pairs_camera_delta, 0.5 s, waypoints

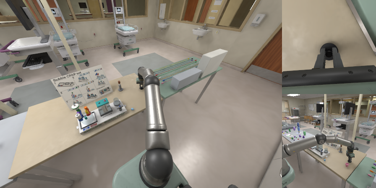R 6 -81 1064, -1 62 79, 100 -2 3, 16. Base. Camera 706, 0 -72 -69

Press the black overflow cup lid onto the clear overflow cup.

position x=-78 y=-13 z=-132 rotation rx=-1.5 ry=-18.0 rz=-18.0 grip=-16 | base forward=+0 left=+0 turn_left=+0.0
